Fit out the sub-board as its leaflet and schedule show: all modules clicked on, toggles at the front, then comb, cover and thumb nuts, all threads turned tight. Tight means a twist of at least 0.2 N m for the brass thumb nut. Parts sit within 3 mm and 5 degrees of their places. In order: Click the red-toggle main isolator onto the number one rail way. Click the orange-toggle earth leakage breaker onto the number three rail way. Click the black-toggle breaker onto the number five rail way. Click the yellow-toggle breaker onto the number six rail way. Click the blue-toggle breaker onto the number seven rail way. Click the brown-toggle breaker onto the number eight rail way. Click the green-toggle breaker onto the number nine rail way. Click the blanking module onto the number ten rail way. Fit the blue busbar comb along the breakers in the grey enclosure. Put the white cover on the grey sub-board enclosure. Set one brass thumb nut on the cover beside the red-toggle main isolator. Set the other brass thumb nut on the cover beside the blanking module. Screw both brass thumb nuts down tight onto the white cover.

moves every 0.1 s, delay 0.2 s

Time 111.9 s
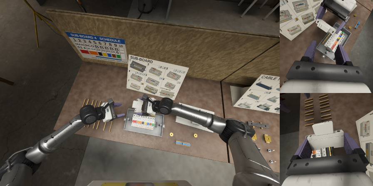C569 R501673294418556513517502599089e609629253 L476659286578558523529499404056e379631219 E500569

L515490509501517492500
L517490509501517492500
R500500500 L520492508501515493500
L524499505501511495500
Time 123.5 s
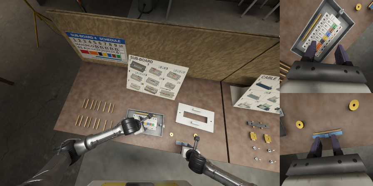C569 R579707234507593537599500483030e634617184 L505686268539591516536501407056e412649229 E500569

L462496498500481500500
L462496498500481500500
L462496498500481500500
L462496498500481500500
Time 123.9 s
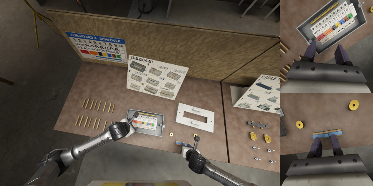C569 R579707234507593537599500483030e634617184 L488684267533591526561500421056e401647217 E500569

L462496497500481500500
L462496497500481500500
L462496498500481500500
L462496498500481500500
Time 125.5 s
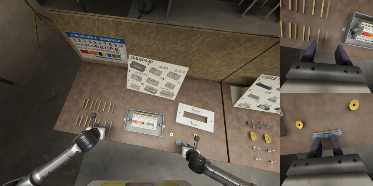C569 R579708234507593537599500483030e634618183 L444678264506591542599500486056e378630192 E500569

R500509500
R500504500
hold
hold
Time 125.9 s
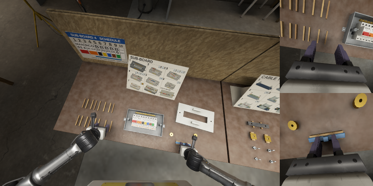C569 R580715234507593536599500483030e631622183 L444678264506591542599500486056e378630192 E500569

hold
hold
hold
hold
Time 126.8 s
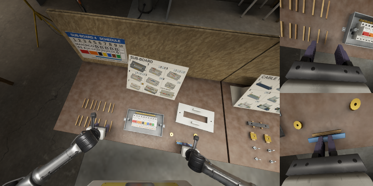C569 R580707234507593536598500483013e633618183 L444678264506591542599500486056e378630192 E500569

R473465512
R459482517
R451495520
R448501522501500501500
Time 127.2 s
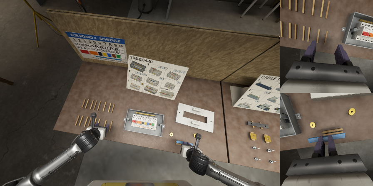C569 R572690238507593536599500483013e637614186 L444679264506591542599500486056e378630192 E500569

R448502522e454546511
R449502521e453542515
R448502521e450539517
R449502521e449534518
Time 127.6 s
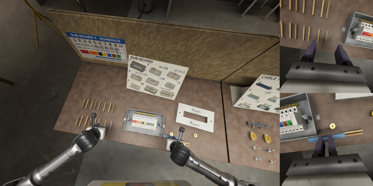C569 R547690248506593537598500483013e614639190 L444679264506591542599500486056e378630192 E500569

R449502521e448529519
R450502521e449523520
R452502519e452518520
R462501515e462512517
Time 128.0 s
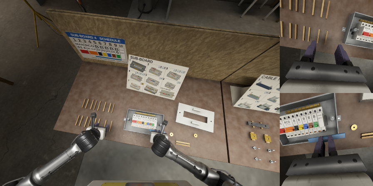C569 R528691256506593537598500483013e598649196 L444678264506591542599500486056e378630192 E500569

R473501510
R487500506
hold
hold
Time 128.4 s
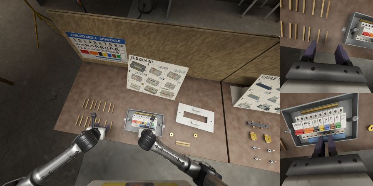C569 R513692262506593537598500483013e581655203 L444679264506591542599500486056e378630192 E500569

hold
hold
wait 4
R500509499
R501518499
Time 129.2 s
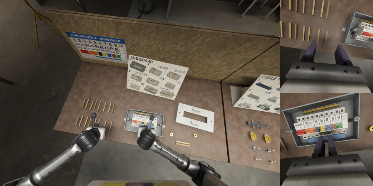C569 R513692262506593537598501483013e580655203 L444679264506591542599500486056e378630192 E500569

R501520499
R500518499
R499515499
R500513499
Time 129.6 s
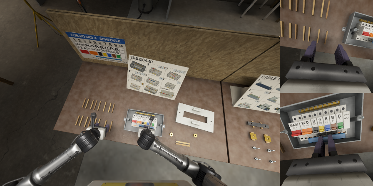C569 R513698262506593537598500483013e580655202 L444679264506591542599500486056e378630192 E500569

R500511500
R500509500
R500507500
R500507500
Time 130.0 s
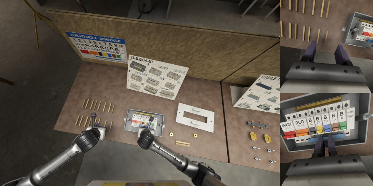C569 R513704262506593537598500483013e579655202 L444679264506591542599500486056e378630192 E500569

R500505500
R500502500e502500503
hold
hold
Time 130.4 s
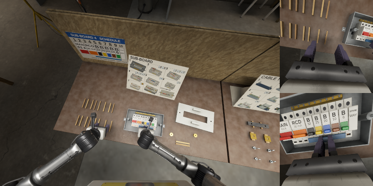C569 R513706262506593537598500483013e579656202 L444679264506591542599500486056e378630192 E500569

R500501500500500500513
hold
hold
hold
hold
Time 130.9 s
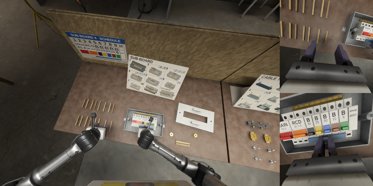C569 R513706262506593537598500483013e579655202 L444679264506591542599500486056e378630192 E500569

hold
R500499500
hold
hold
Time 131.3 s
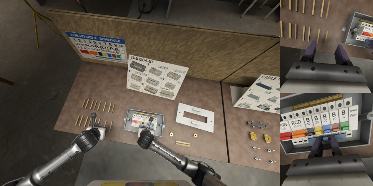C569 R513706262506593537598500483026e579655202 L444679264506591542599500486056e378630192 E500569

hold
R500486500
R502472500500500500540
R510464501500500500540
R521465503500501499540
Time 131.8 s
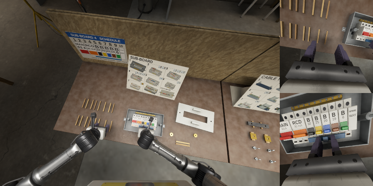C569 R513704262506593537598500483026e580655202 L444679264506591542599500486056e378630192 E500569

R538479505500502499540e532491501
R550496506500502500540
R557504507500502500537
R557505507500502500500
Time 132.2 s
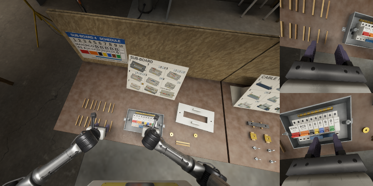C569 R522691263507593537598500481042e587653202 L443679264506591542599500486056e378630192 E500569

R556504508501502500500e546476496
R556504507501502499500e545474497
R557504507500502499500e542472497
R556505507500502500500e539470496
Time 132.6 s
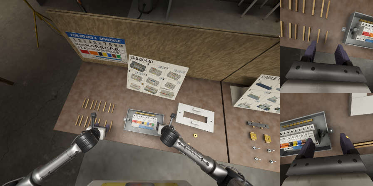C569 R546692266508593537598501479078e607645200 L444679264506591542599500486056e378630192 E500569

R556504507500502500500e536468497
R556504507500502500500e534467498
R555504507501502500500e531467500
R556504507501502500500
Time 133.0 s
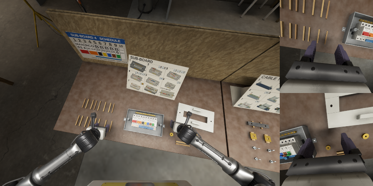C569 R570694269509592537597500476079e625632198 L444679264506591542599500486056e378630192 E500569

R556504506500502499500
R554506506500502499500
R540513505500502500500
R525519503
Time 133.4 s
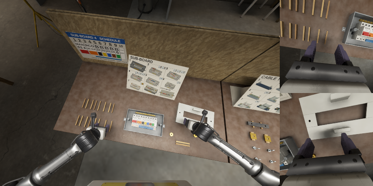C569 R597696272511592537596500473079e639615198 L444679264506591542599500486056e378630192 E500569

R510514501
R503505500
hold
hold
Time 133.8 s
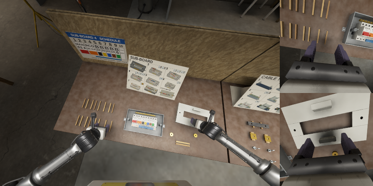C569 R607702273511592537596500471079e639615199 L444679264506591542599500486056e378630192 E500569

hold
hold
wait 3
R499510500
R499520501
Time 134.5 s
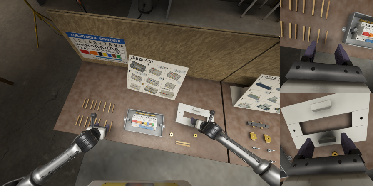C569 R607702273511592537596500471079e639615199 L444679264506591542599500486056e378630192 E500569

R499522501501500500500
R500518501501500499465
R501511500
R500505500
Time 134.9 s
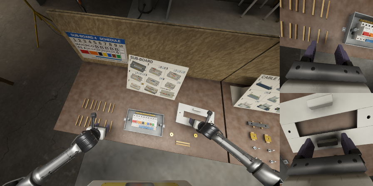C569 R607710274511592538596500471079e636619198 L444679264506591542599500486056e378630192 E500569

hold
hold
hold
hold
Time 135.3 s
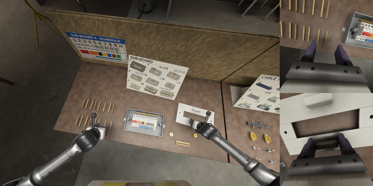C569 R607712274512592538596500471063e634622198 L444679264506591542599500486056e378630192 E500569

hold
hold
R500487500
R500474500e514481502
R501460501
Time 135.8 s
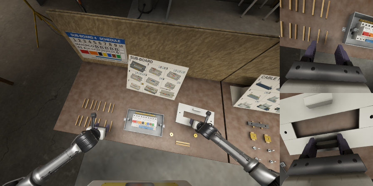C569 R607711274512592538596500471059e634622198 L444679264506591542599500486056e378630192 E500569

R499452500
R492450499
R484456499500499500500
R468473498
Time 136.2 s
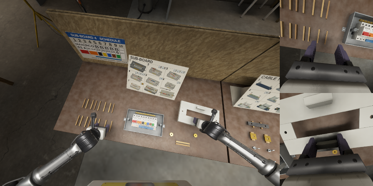C569 R605691273512592538596499471059e643608199 L444679264506591542599500486056e378630192 E500569

R455489496500498500500
R447499495501498501500
R447501495501498501500e473540501
R448501495500498500500e471539503
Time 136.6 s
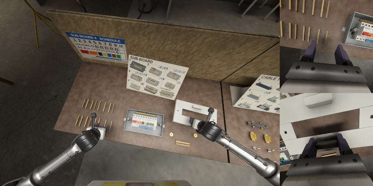C569 R591684272511592537596499473059e641611200 L444679264506591542599500486056e378630192 E500569

R448501495500498500500e467538503 L500500500
R447502495501498501500e464537503
R447502494501498501500e462535504
R448501494500498500500e460533505
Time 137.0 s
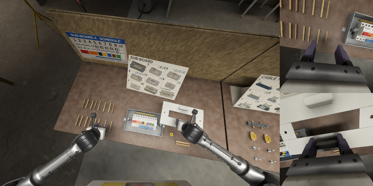C569 R568684270510592538597500476059e628628200 L444679264506591542599500486056e378630192 E500569

R448501495500498500500e458530505
R448501495e457527505
R448501494501498501500e457523506
R448501495
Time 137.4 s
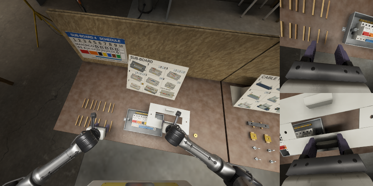C569 R546685267509592538598500478059e611643202 L444678263506591542599500486056e378630192 E500569

R449501495500498500500
R449501494500498500500
R452501495500498500500e459512507
R462500496e468507507
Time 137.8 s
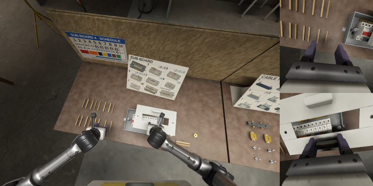C569 R520686265507592539598500481059e587654205 L444679263506591542599500486056e378630192 E500569

R474500498500499501500
R487500498
hold
hold
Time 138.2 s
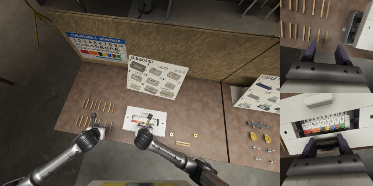C569 R509686264506592539598500482059e577656207 L443679264506591542599500486056e378630192 E500569

hold
R500499500501500499500
hold
hold
hold
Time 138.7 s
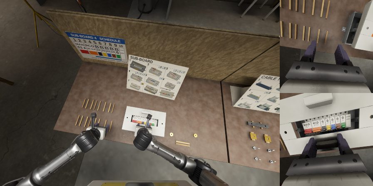C569 R508686263507592539598500483059e576656207 L444679263506591542599500486056e378630192 E500569

hold
R501509501
R502517501
R502519500
R500516500
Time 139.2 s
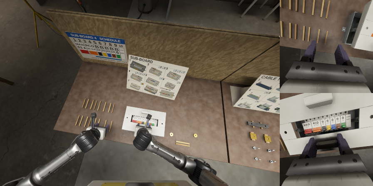C569 R508688263507592539598500483059e576656207 L444679263506591542599500486056e378630192 E500569

R499514500
R500512500
R500510500
R500508500
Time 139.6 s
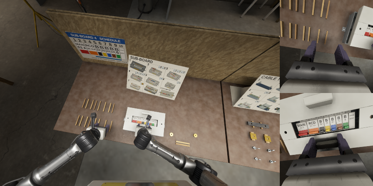C569 R509696263507592539598500483059e577656206 L444679263506591542599500486056e378630192 E500569

R500507500
R500507500
R500504500
hold
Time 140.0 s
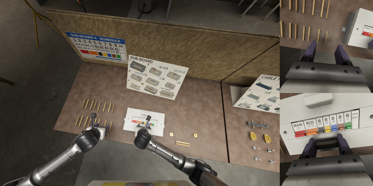C569 R509700263507592539598500483059e577656205 L444679263506591542599500486056e378630192 E500569

hold
R500501500500500501514
R500500501
hold
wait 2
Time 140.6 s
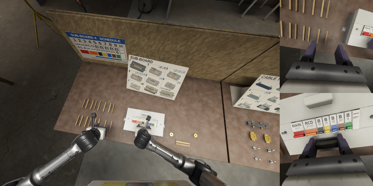C569 R509700264507592539598500483059e576656205 L444679263506591542599500486056e378630192 E500569

hold
hold
hold
R501486500e503500504
R504474499499499500468
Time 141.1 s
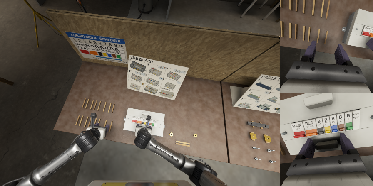C569 R509700264507592539598500483073e577656205 L444679263506591542599500486056e378630192 E500569

R521478498497496499500
R539489495495493499500
R551500493494490499500e552484498
R554507493494490499500e556479499
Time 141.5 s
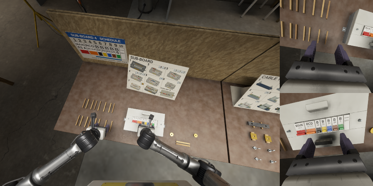C569 R515692263505593537599500487069e581655206 L443679264506591542599500486056e378630192 E500569

R554510493494490499500e555475499
R554510492493490499500
R554510492493489499500
R554510493493489499500
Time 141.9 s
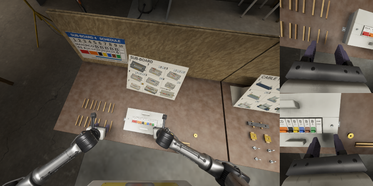C569 R538695260502596529600498502041e604647205 L443679263506591542599500486056e378630192 E500569

R554510493493490499500
R555510493493490499500
R554510492494490499500
R554510493494490499500
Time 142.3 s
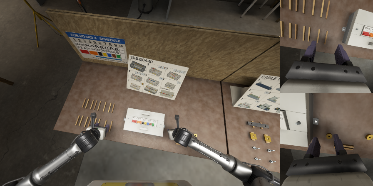C569 R561699257499598518598497518041e624632205 L444679263506591542599500486056e378630192 E500569

R554510493493490499500
R554510493493489499500
R554510492493489499500
R552511492494490499500
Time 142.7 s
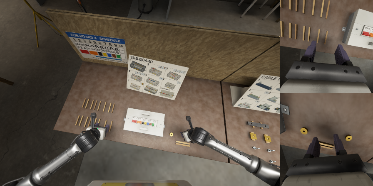C569 R587704253499600507594499535041e640613206 L444679263506591542599500486056e378630192 E500569

R539516495496493499500
R524520497497496499500
R509515498
hold
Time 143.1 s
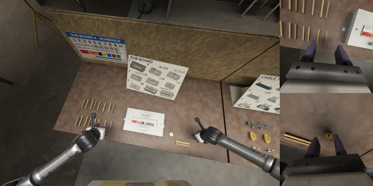C569 R605711250499600500589500545041e644607207 L444679263506591542599500486056e378630192 E500569

hold
hold
hold
hold
hold
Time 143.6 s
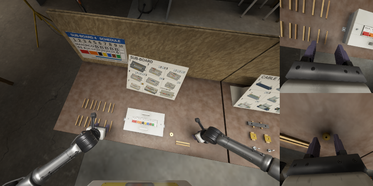C569 R605712250500600500589500546041e643608207 L444679263506591542599500486056e378630192 E500569

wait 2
R500506500
R500512500500499500500
R500514500e495509503
R500512500500500500475e496507503
R500507500
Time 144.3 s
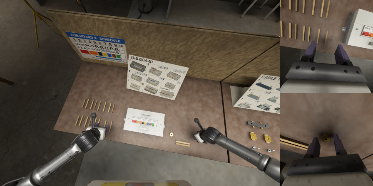C569 R605715250500600500589500546041e642610207 L444679263506591542599500486056e378630192 E500569

R500503500
hold
hold
hold
